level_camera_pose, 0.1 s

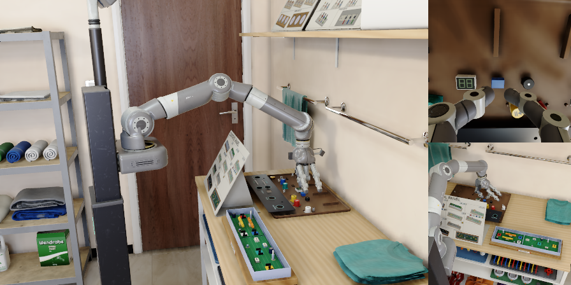R 373 674 1762, 1 100 -5, 14 -5 -99, 13, tips 0 -20 175, 30 124 157, 0 17 178, -30 124 157. Base. Camera 738, -1 26 97, 100 4 0
R593668690501600495514495401013t500500500i500500500m500500500r500500500 B500500500

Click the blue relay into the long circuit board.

R593669690501600495514495401013m500501500
